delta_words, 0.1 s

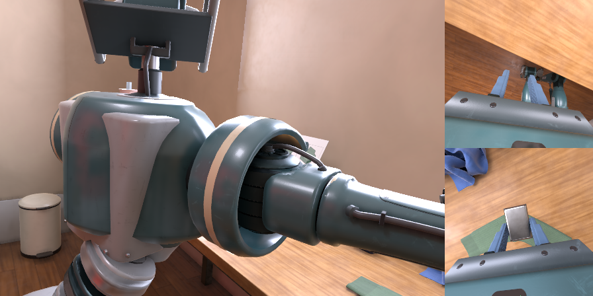R 493 341 555, 35 92 15, 42 -1 -91, 44. L -112 298 986, 0 100 0, 73 0 -68, 40. Base. Camera 1226, 2 19 98, 100 -8 0

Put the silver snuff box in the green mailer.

R left 44 up 5 away 33 ccw 3 close 4 L right 0 B500500500
